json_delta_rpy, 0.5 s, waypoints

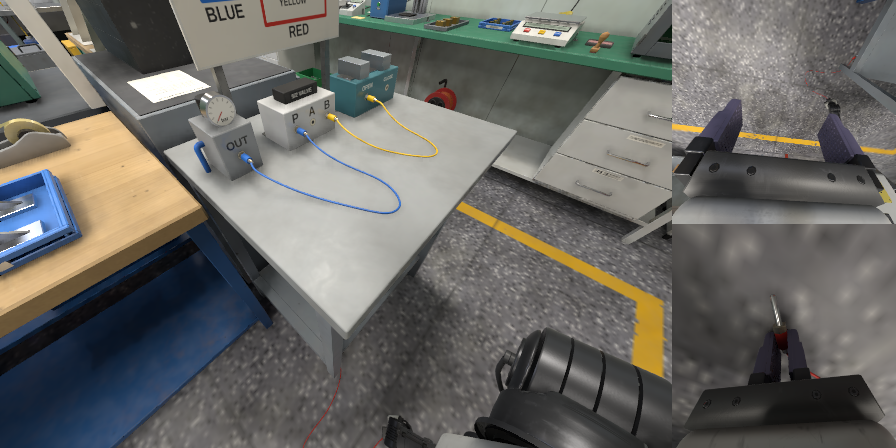R 15 -166 23, -12 -10 -99, -65 76 0, 12. L 404 331 832, 0 0 -100, 0 -100 0, 94. Base. Camera 214 -56 1152, 44 -47 -77, -73 -69 0

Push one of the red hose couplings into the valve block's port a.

{"right": {"position": {"x": 8.0, "y": -9.6, "z": 62.9}, "rotation": {"roll": -0.1, "pitch": -0.1, "yaw": 0.0}, "grip": 0.01}, "left": {"position": {"x": -1.1, "y": 0.1, "z": 0.7}}, "base": {"forward": -0.1, "left": 0.0, "turn_left": 0.0}}
